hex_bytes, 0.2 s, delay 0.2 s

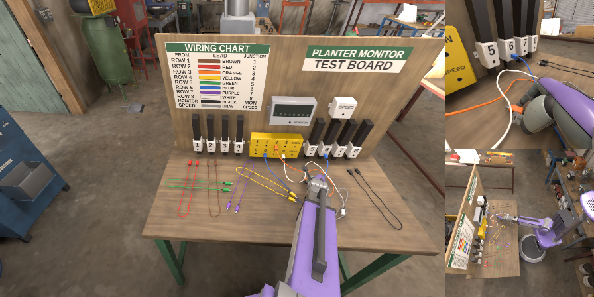R 431 816 651, -24 80 55, 93 2 37, 0, tips 15 38 121, 16 63 122, 7 32 75, -8 29 66, -16 31 57. Base. Camera 1692, 0 67 74, 100 0 0

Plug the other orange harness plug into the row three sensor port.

8297F7720800800800FFF800800800800800800800800800800800800800800800800800800
